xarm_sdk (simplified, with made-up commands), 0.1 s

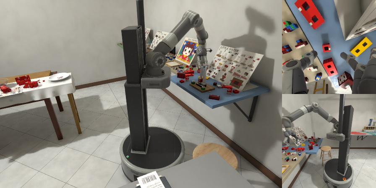R 432 515 858, 0 -3 -100, 13 -99 3, 74, tips 0 -50 176, 30 125 157, 0 48 178, -30 124 157. Base. Camera 209 -1232 1427, -19 87 -45, 98 18 -7
arm.set_servo_cartesian([432.0, 514.9, 858.0, 178.5, 0.3, 7.3])
arm.set_gripper_position(415)
arm.move_thumb(0.0, -49.9, 175.8)
arm.move_index(30.3, 124.6, 156.8)
arm.move_middle(0.0, 47.8, 178.2)
arm.move_ring(-30.3, 124.4, 157.1)
base.move(0.0, 0.0, 0.0)

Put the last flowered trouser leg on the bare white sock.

arm.set_servo_cartesian([433.3, 522.6, 845.2, 179.7, 0.1, 4.9])
arm.set_gripper_position(419)
arm.move_thumb(0.0, -49.8, 175.7)
arm.move_index(30.3, 124.6, 157.2)
arm.move_middle(0.0, 48.1, 178.2)
arm.move_ring(-30.3, 124.2, 157.6)
base.move(0.2, 0.0, 0.0)
